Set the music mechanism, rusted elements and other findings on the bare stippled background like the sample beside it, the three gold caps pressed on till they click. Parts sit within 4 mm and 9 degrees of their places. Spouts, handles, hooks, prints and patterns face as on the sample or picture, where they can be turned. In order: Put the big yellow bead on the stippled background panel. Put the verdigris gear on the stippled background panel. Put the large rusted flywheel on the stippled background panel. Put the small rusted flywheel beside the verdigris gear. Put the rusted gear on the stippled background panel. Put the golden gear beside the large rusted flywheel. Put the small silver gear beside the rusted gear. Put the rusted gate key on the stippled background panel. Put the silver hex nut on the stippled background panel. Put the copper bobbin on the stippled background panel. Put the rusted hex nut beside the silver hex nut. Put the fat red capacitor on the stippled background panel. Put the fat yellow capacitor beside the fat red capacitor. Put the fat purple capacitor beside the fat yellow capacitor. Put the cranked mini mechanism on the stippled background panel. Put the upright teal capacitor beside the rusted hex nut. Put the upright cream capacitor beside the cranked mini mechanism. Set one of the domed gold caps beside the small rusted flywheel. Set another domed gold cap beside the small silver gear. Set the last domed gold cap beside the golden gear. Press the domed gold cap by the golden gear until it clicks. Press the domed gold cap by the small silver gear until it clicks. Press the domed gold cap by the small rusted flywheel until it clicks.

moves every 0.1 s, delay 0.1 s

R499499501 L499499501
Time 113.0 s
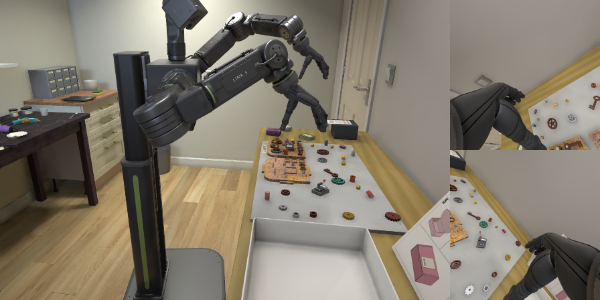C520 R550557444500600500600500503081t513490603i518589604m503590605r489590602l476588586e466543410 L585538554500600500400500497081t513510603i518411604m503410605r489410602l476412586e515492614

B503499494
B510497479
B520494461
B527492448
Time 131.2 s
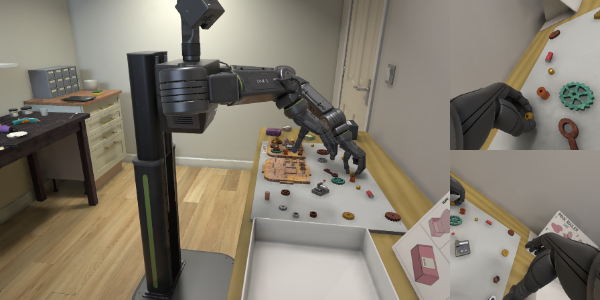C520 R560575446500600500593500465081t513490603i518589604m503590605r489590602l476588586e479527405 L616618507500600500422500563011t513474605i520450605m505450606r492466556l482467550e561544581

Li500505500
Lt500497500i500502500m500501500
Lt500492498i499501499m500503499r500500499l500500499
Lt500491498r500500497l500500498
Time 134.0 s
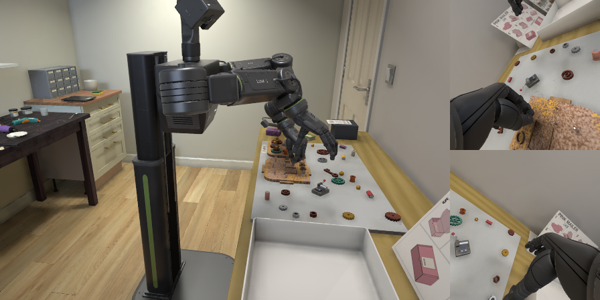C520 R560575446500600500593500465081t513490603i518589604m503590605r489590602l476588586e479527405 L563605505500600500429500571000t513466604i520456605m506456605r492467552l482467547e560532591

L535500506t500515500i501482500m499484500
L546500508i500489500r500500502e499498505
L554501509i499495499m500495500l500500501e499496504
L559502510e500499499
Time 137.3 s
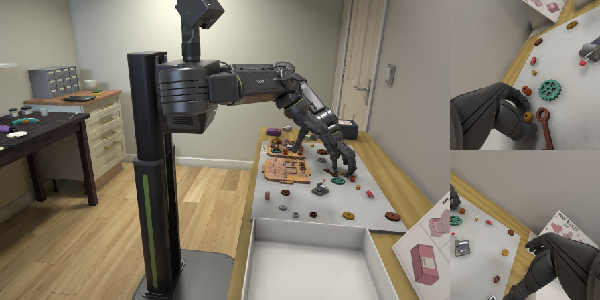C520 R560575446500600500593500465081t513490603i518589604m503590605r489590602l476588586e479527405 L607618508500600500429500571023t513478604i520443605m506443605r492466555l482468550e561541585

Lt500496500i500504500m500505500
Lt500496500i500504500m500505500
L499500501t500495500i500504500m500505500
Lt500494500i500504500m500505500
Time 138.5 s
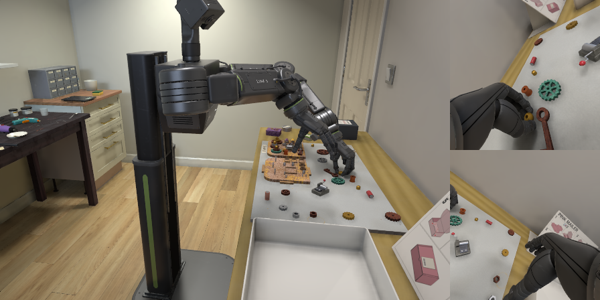C520 R560575446500600500593500465081t513490603i518589604m503590605r489590602l476588586e479527405 L607618508500600500429500571010t513475605i520453605m505452605r492466555l482467549e561541586

Lr500500497
L499497501l500500498
L499492501r500500498
L496485501r499500498l500500498
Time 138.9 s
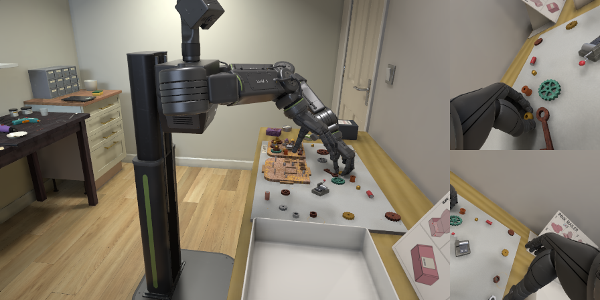C520 R560575445500600500593500465081t513490603i518589604m503590605r489590602l476588586e479527405 L607618508500600500429500571009t513474605i520453605m505452605r492466552l482467547e561540586

L489477500
L477474499r500500498l500500498
L464473498500501500500
L452477497r500499498l500499498e497479511
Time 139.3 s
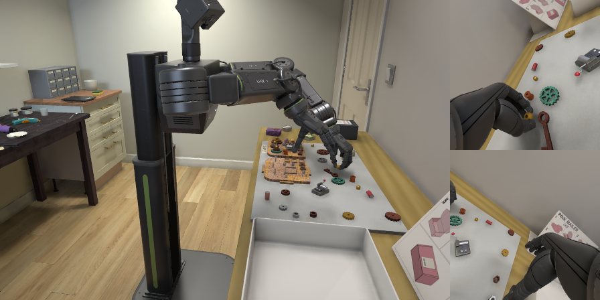C520 R560575446500600500593500465081t513490603i518589604m503590605r489590602l476588586e479527405 L601610508500600500429500571009t513474605i520453605m505452605r492467550l482467545e560535589

L443481496
L437487495
L434491495500501500500
L434496495i498505498r500499499l500499499e500498499
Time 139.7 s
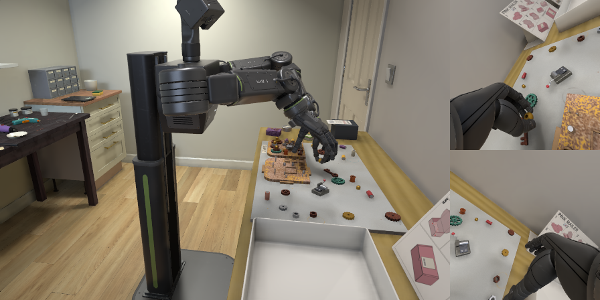C520 R560575446500600500593500465081t513490603i518589604m503590605r489590602l476588586e479527405 L584605506500600500430501571009t513474605i520453605m505452605r492466548l482466544e559531592

L436500495500501501500e501501493
L441505495500501501500e502505489
L449509496e503510489
L461513498e503512489
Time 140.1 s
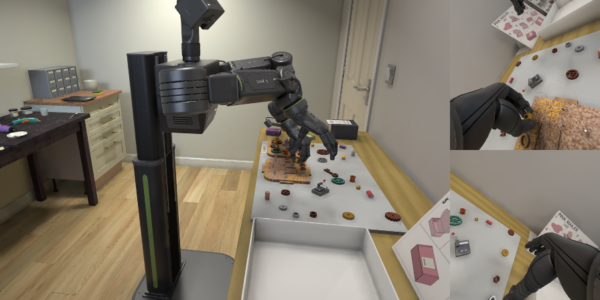C520 R560575446500600500593500465081t513490603i518589604m503590605r489590602l476588586e479527405 L563605505501600500431501572009t513474605i519453605m505452605r492465547l482465543e560531591

L473515499500501501500
L485514500
hold
L497503501
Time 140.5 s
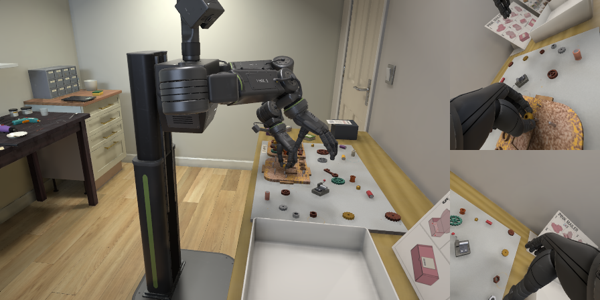C520 R560575446500600500593500465081t513490603i518589604m503590605r489590602l476588586e479526405 L554610504500600500431500573009t513474605i519453605m505452605r492465547l482465543e560536587

Lt499487496r500499499
hold
hold
L500500500
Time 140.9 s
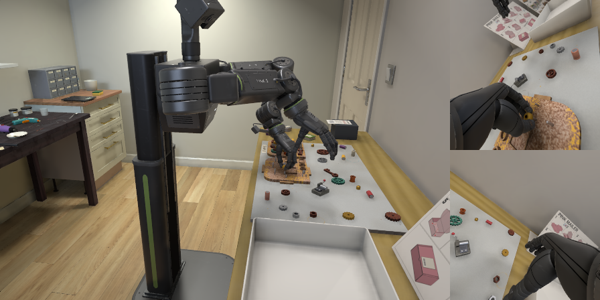C520 R560575446500600500593500465081t513490603i518589604m503590605r489590602l476588586e479526405 L554610504500600500431500573009t511474605i519453605m505451605r492464547l482465543e560536587

L500502499
L500503499
L499504500
L499503501
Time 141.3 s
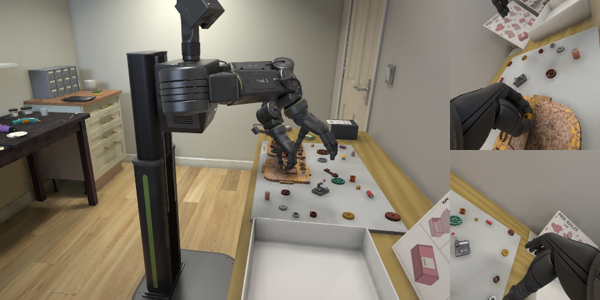C520 R560575446500600500593500465081t513490603i518589604m503590605r489590602l476588586e479526405 L554611503500600500431500573009t511474605i519453605m505451605r492464547l482465543e560537587

L499503501
L500503501
L499504501
hold
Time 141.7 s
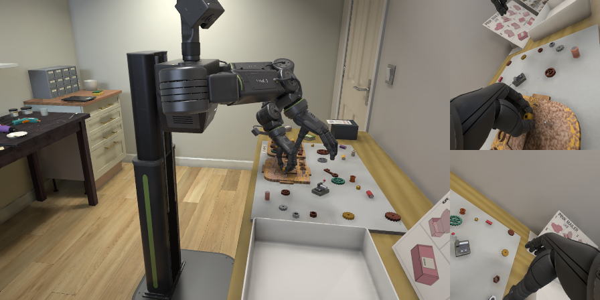C520 R560575446500600500593500465081t513490603i518589604m503590605r489590602l476588586e479526405 L554613503500600500431500573009t511474605i519453605m505451605r492464547l482465543e561538587

L499501501
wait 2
L499502501
L499505501
L499507501t502487496
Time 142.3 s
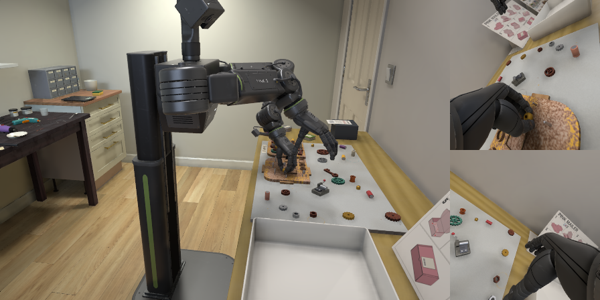C520 R560575446500600500593500465081t513490603i518589604m503590605r489590602l476588586e479526405 L554613503500600500431500573009t511474605i519453605m505451605r492464547l482465543e561539587

L499506501
L499504501
hold
hold
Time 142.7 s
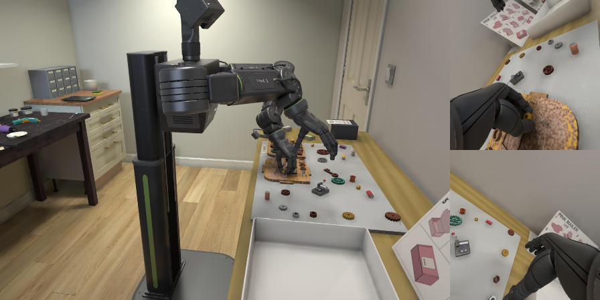C520 R560575446500600500593500465081t513490603i518589604m503590605r489590602l476588586e479526405 L554615503500600500431500573009t512474605i519453605m505451605r492464547l482465543e561540586

Lt501490498i500504499m500505498
L500501501t500497499i500501499m500502499
Lt500501500i500499500m500499500
L499500501t500501500m500499500
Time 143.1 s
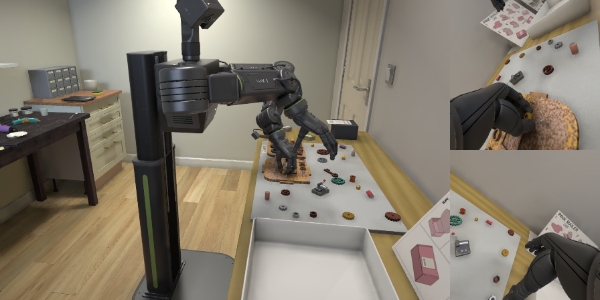C520 R560575446500600500593500465081t513490603i518589604m503590605r489590602l476588586e479526405 L554615503500600500431500573010t512474605i520453605m505451606r492464547l482465543e561540586

L499492501t500502500i499498500m500498500
L502484501500501499500t500503500i500498500m500497500
L515476499500502499500t500506500i500493500m500493500r500501501l500501501e499477506
L530475498500504500500t501509500i500487500m500488500e497474505
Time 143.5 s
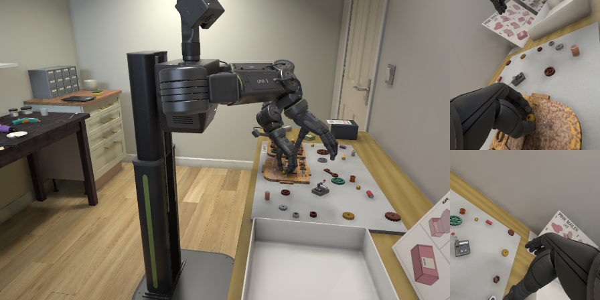C520 R560575446500600500593500465081t513490603i518589604m503590605r489590602l476588586e479526405 L555612503500600500432500573018t512478605i519449605m505447605r492464547l482465543e560537587

L548480495500505500500t501513500i500483500m500485500r500500504l500502504e497476504
L559488494500505500500t501516500i501482500m500483500r500501503l500501503
L566495493500504500500t500511500r500501506l501501505
L567501493499504500500m501494500
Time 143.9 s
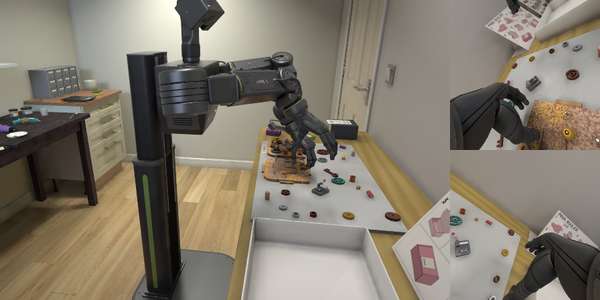C520 R560575446500600500593500465081t513490603i518589604m503590605r489590602l476588586e479527405 L570607501500600501436499577050t513493605i520430605m505430606r492465550l481467546e560531588

L566505493499504499500r500501504l501500503e502505482
L561508493499504499500i500499500r500500502
L551510495499503499500l500500501
L539511496499503499500e502525488
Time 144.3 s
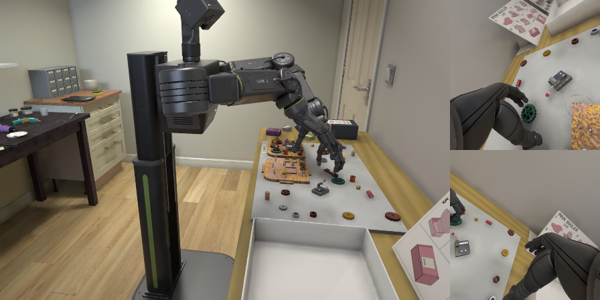C520 R560575445500600500593500464081t513490603i518589604m503590605r489590602l476588586e479527405 L595609498499600500440500580057t512496605i520426605m506426606r492466555l482467550e560533582

L523508499t500499500e502524494
hold
hold
hold
